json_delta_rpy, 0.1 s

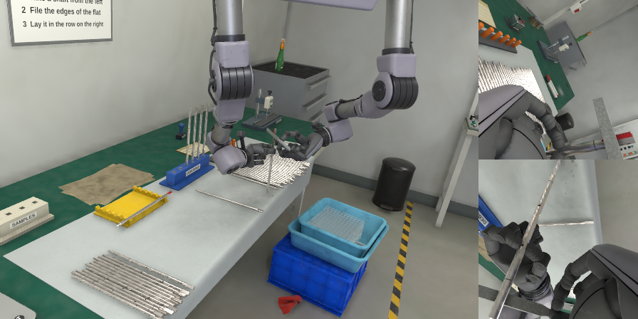R 183 -50 233, -3 96 29, -19 28 -94, 0, tips 15 34 109, 21 52 110, 5 45 62, -12 43 55, -28 40 51. L 255 -67 181, 3 -100 6, -96 -1 27, 0, tips 15 -36 108, 21 -52 109, 5 -45 63, -12 -43 56, -28 -41 51. Base. Camera -938 417 646, 89 -27 -38, -24 -96 11

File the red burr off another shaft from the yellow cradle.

{"right": {"position": {"x": 2.0, "y": -1.4, "z": -0.8}}}
